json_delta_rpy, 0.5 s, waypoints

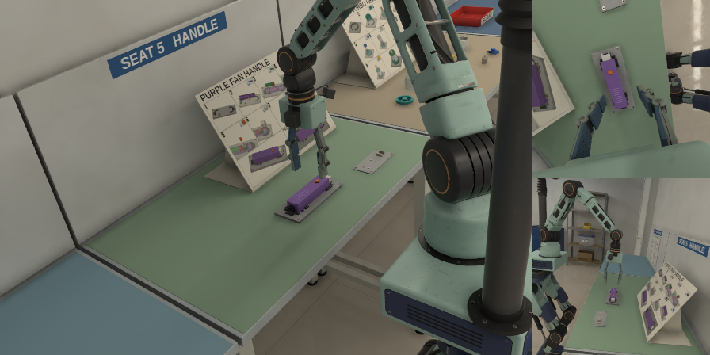R 487 -170 112, 1 0 -100, -100 1 -1, 70. Base. Camera -246 725 785, 60 -61 -51, -76 -63 -14

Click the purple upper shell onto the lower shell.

{"arm": {"position": {"x": -29.4, "y": 10.2, "z": 42.2}, "rotation": {"roll": 0.0, "pitch": 0.6, "yaw": -0.1}}, "base": {"forward": -0.4, "left": -0.2, "turn_left": 0.0}}
